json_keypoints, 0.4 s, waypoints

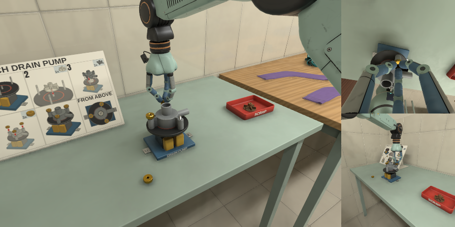R 520 289 147, 0 -1 -100, 10 -100 1, 8, tips 0 -12 147, 11 5 146, -9 6 146. Camera -51 311 422, 86 -6 -51, -10 -99 -5
{"arm": {"points": [519.8, 289.4, 266.9, 518.5, 302.6, 146.9, 521.2, 275.0, 147.0], "thumb": [0.0, -12.2, 146.7], "index": [11.3, 4.5, 146.1], "middle": [-9.3, 6.4, 146.0]}}

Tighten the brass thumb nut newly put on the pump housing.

{"arm": {"points": [519.4, 289.4, 264.0, 528.3, 299.0, 143.9, 508.6, 278.0, 144.2], "thumb": [0.0, -12.0, 146.7], "index": [9.7, 8.1, 147.1], "middle": [-11.3, 5.4, 148.0]}}
